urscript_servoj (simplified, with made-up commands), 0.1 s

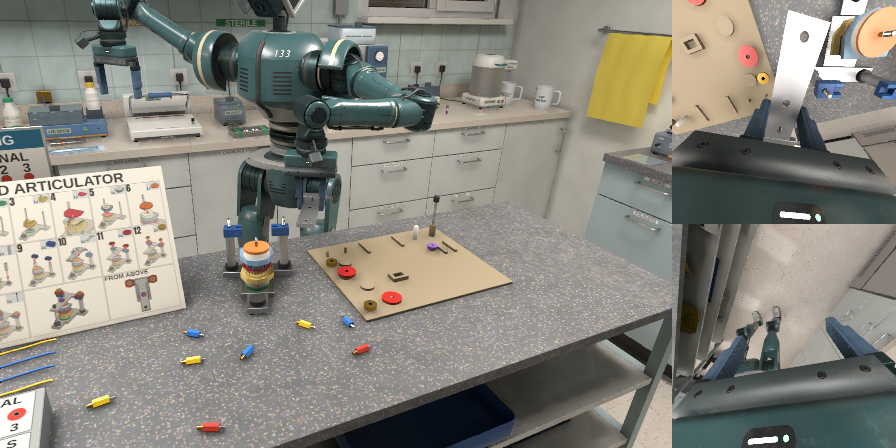R joints -23 123 37 114 -58 86 -140, 376 -300 341, 0 0 -100, 0 -100 0, 110. L joints 73 59 -71 97 -97 96 55, 472 324 170, -2 0 -100, 32 -95 0, 37. Torso joints 502. Base. Camera 1385 765 600, -84 -35 -43, -40 92 3
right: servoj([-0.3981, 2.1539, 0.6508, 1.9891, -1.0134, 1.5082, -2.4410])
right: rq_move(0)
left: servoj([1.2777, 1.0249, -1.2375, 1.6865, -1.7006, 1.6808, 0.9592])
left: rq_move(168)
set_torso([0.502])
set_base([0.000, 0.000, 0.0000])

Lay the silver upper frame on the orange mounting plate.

right: servoj([-0.3971, 2.1527, 0.6507, 1.9902, -1.0129, 1.5085, -2.4405])
left: servoj([1.3246, 0.9030, -1.2284, 1.5615, -1.7150, 1.7251, 1.1338])
left: rq_move(255)
set_base([0.000, 0.000, 0.0001])
